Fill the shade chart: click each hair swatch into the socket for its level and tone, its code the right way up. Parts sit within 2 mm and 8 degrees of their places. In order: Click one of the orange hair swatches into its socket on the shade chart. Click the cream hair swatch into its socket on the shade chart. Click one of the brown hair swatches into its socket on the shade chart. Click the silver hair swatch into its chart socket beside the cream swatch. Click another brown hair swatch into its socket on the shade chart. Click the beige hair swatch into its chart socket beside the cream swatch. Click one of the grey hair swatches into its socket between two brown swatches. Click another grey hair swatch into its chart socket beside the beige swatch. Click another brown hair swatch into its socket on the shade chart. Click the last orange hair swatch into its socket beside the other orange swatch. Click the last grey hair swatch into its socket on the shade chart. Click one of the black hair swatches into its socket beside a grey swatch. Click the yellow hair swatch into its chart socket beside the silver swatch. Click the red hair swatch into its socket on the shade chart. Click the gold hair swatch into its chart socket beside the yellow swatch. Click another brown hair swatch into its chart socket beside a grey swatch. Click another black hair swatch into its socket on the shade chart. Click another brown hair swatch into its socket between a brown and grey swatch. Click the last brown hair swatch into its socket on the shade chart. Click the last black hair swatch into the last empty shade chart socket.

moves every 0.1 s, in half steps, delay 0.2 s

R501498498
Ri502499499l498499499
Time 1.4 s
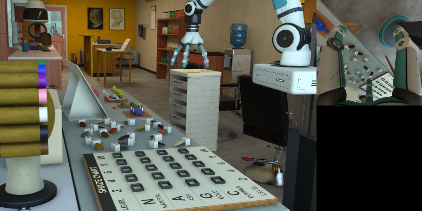C511 R541535710500600500519500402158t500410647i585472647m553573647r447573647l415472647e607420652

Ri510497495l490497495
Ri519494489l481494489
Ri518494489l482494489
Ri516495489l484495489
Ri512496491l488496491
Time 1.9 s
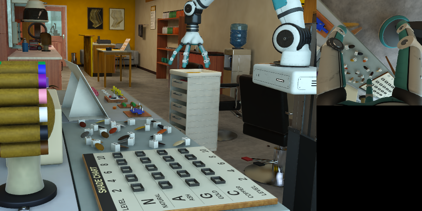C511 R541535710500600500519500402158t500410647i601467638m553573647r447573647l399467638e607420652

hold
hold
hold
R500500500t500504500m498497500r502497500
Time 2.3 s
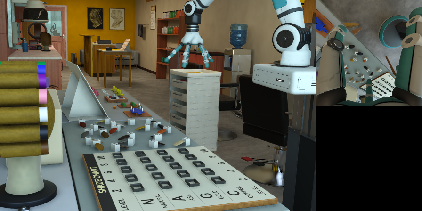C511 R541535710500600500519500402158t500410647i613463629m553573647r447573647l387463629e607420652

R497504500500502500500t500507500m496494500r504494500
R488510499500508500500t500510500m494492500r506492500
R477518497500512500500t500510500m494492500r506492500
R464528495500516500500t500509500m494492500r506492500
R455536493500520500500t500507500m494491500r506491500
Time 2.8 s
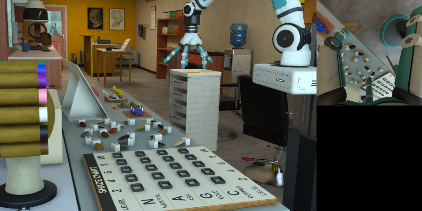C511 R539537710500600500514500401142t500421647i613463629m547564647r453564647l387463629e604421654

R449538494502524501500t500505500m494491500r506491500
R448540495502526501500t500505500m494491500r506491500
R448542495500526500500t500506500m493491500r506491500
R446542494499524502500t500507500m493491500r507491500
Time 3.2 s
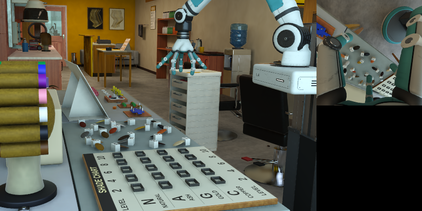C511 R528546709501600500497500400120t500429647i613463629m539554647r461554647l387463629e595426658

R448540492500524503500t500508500m493491500r507491500
R449540494502524501500t500508500m493491500r507491500
R449540494500526500500t500508500m493491500r507491500
R448542495499526502500t500508500m493491500r507491500
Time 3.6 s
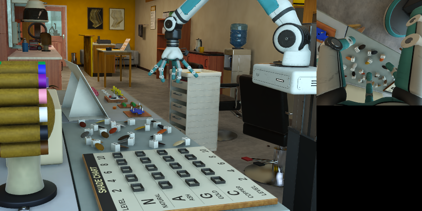C511 R516555708501600500479500402096t500438647i613463629m531543647r469543647l387463629e585433661

R448542495500524503500t500509500m493490500r507490500
R449540494502524501500t500510500m493490500r507490500
R448540492502524501500t500510500m493490500r507490500
R448540492502526501500t500511500m497495500r504495500
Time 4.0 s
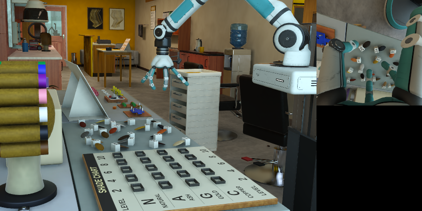C511 R505564707501600500461500408071t500449647i613463629m523532647r477532647l387463629e575442664

R448540492500526500500t500511499m497496499r503496499
R449540494499524502500t500511499
R449542494500524503500t500506500
R449540494502526501500t500505500
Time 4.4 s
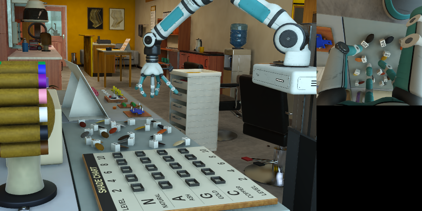C511 R493573706501600500444500417052t500463646i613463629m519526647r481526647l387463629e566453666

R448540495500526500500t500501500m499498500r501499500
R448540495499524502500t500508497i498501502m495493498r505493498l502501502
R449542494500524503500t500501500i500501500m501500500r500500501l500501500
R453542492502522501500t500506498i499500501m498497498r503496498l501500501
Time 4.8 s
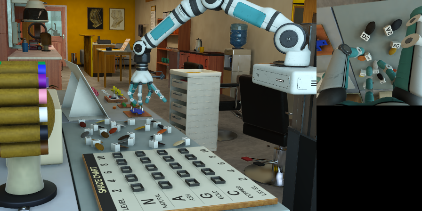C511 R481583705501600499430500429044t500468646i613463629m517524646r483524646l387463629e559466666

R464540495502518501500t500498502i501499499m502504501r498503501l499499499
R472538496502514501500
R484530498499508502500
R494522498499504502500t500499500
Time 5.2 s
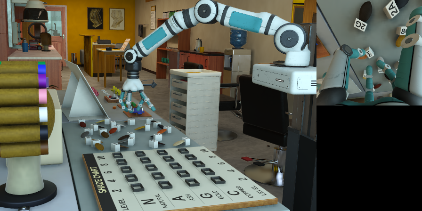C511 R472592704501600500420501440044t500469646i613463629m517524646r483524646l387463629e553479666

R500512500
R501504498
hold
hold
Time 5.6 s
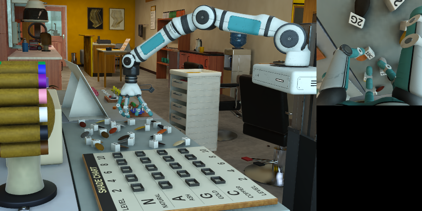C511 R471596704500600500419500441046t500469647i613463629m518525646r482525647l387463629e552483667

hold
R503498500
hold
R504496498
R504496498
R504496498
hold
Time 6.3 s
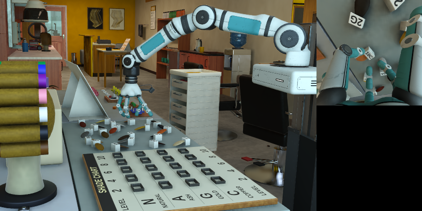C511 R471596704500600500419500441046t500468646i613463629m518525646r482525647l387463629e552483667

hold
R504508498500496500500
R506518499500494500500t500502500m500499500r501499500
R504526498t500505500m498496500r503496500
R503526500502498501500t500508500m496493500r505493500
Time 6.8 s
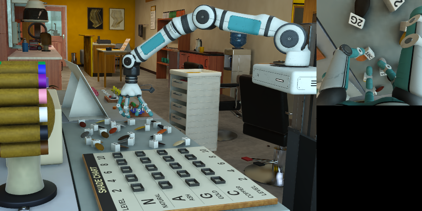C511 R472597704500600500420500439046t500469646i613463629m518525646r482525647l387463629e552484667

R501520498t500505500m494492500r503496500
R501510498t500505500m497496500r503496500
R501502498500500500500t500501500m500500499r501499500
Rt500512494i498501502m494493495r506491495l502501502
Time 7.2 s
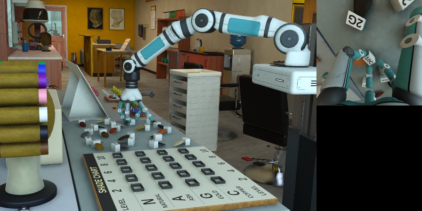C511 R472602704500600500421500438032t500475647i613463629m514519647r486520647l387463629e552487667

Rt500522486i496502504m488484489r512483488l504502504
R503498500t500524485i493503506m487482488r513481487l507503506
R503490500t500519489i493502506m490485491r511485490l507502506
R504482498t500519489i494502505l506502505
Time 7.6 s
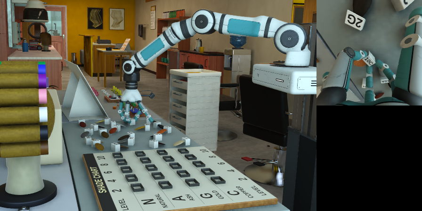C511 R472602704500600500421500438028t500478645i610464631m513518645r487518646l390464631e552487667

R505466494500502500500i494502505r510484490l506502505
R507452488500506500500i494502504l506502504
R515444471500514500500
R526448450500522500500
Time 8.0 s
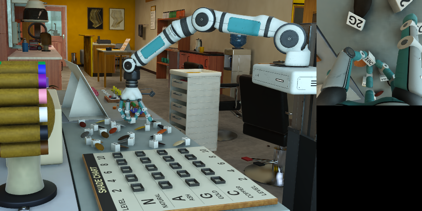C511 R472596703500600500420500440028t500478645i602467639m513518645r488518646l398467639e553482666

R536460424500534500500i496501503m490484491l504501503
R543474405500544500500t500522487i494502503m489482489r512482488l506502503
R551488395500548500500t500525484i496501502m487480487r513480486l504501502
R553494389498550499500t500527481i499500500m485478484r515478483l501500500
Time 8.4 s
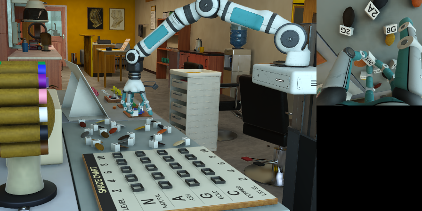C511 R479588688500600500408500461028t500478645i597468642m513518645r488518646l403468642e556465659

R553498389498552499500i497501501l503501501
R553498389498552499500r514478484
R554498390498552499500t500527482i496501502l504502502
R553498389500554500500i497501502l503501502
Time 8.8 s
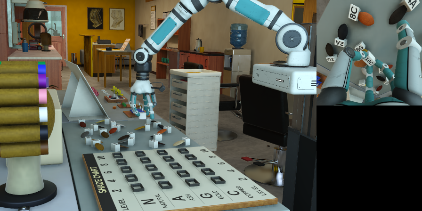C511 R489588667500600500400500493027t500479645i593470643m513518645r489518645l407470643e560452647

R553498389500554500500
R554498390498552499500
R553498392498552499500
R552498391498552499500
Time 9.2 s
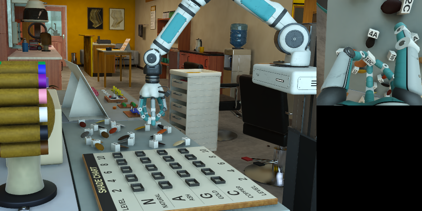C511 R500588643500600501405500531027t500479645i590471645m513518645r489518645l410471645e564445636

R552498391499552502500
R553498392499552502500
R554498390498552499500
R553500392498552499500
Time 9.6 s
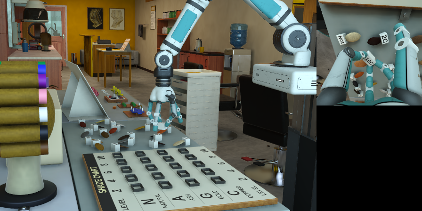C511 R512588617499600501427499568027t500479645i589471645m513518645r489518645l411471645e568440623

R551504395498552499500
R547508403497548500500
R538514421497540500500
R530518442500530500500i500500499m486478484r513477484l500500499
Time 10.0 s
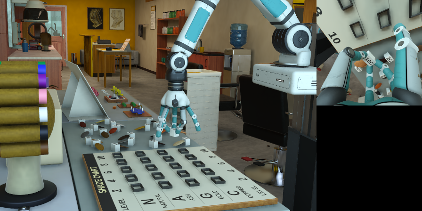C511 R521589596500600501453499588027t500479645i589471645m513518645r489518645l411471645e573439611

R518518466500518500500
R509516485498508499500
R504510498t500522487i499501501m488481488r510480488l501500501
R502504501t500518490m490484490r508483490
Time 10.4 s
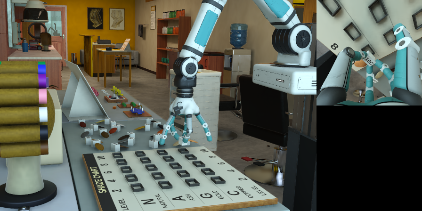C511 R527593585500600501471499596027t500479645i589471645m513518645r488518645l411471645e572441605

R502502501499500502500i499500501l501500501
R502500501
hold
hold
